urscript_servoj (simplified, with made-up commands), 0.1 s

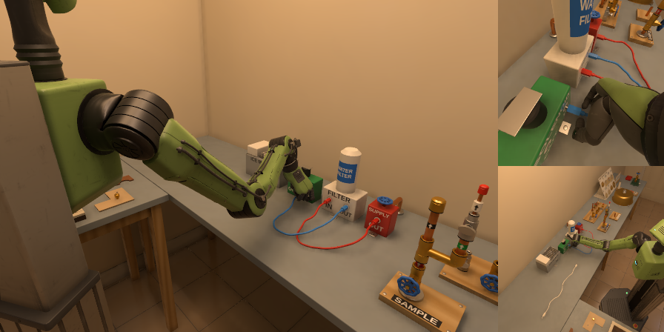R joints 32 26 74 -99 119, 580 -442 38, 46 9 -88, -50 -79 -35, 11, tips 17 29 106, 17 67 108, 7 44 67, -10 42 59. Torso joints 662. Base. Camera -377 -498 567, 89 24 -40, 26 -97 0
servoj([0.5587, 0.4615, 1.2922, -1.7325, 2.0842])
rq_move(225)
set_thumb([0.017, 0.029, 0.106])
set_index([0.017, 0.067, 0.108])
set_middle([0.007, 0.044, 0.067])
set_ring([-0.010, 0.042, 0.059])
set_torso([0.662])
set_base([0.000, 0.000, 0.0000])

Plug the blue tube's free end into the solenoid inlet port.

servoj([0.5581, 0.4613, 1.2946, -1.7331, 2.0835])
rq_move(227)
set_thumb([0.016, 0.028, 0.107])
set_index([0.017, 0.065, 0.108])
set_middle([0.007, 0.044, 0.073])
set_ring([-0.010, 0.041, 0.064])
set_base([0.000, 0.000, 0.0001])
